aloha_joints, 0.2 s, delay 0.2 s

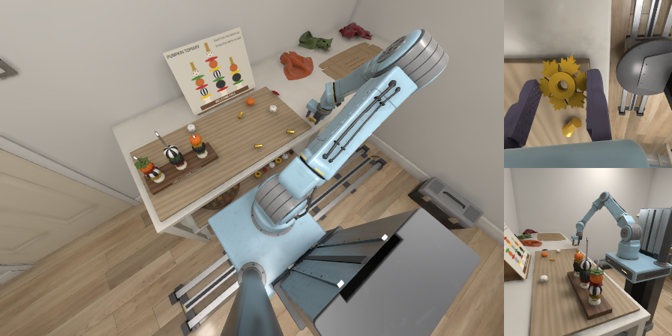R joints 88 50 33 106 -49 35 -139, 292 -469 52, 12 -4 -99, -98 -14 -12, 47. Torso joints 555. Camera -9 147 702, 37 -27 -89, -58 -81 0
[1.540, 0.871, 0.569, 1.845, -0.854, 0.609, -2.418, 0.65, 0.555]

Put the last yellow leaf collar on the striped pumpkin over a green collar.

[1.414, 0.673, 0.543, 2.011, -0.798, 0.579, -2.154, 0.55, 0.555]
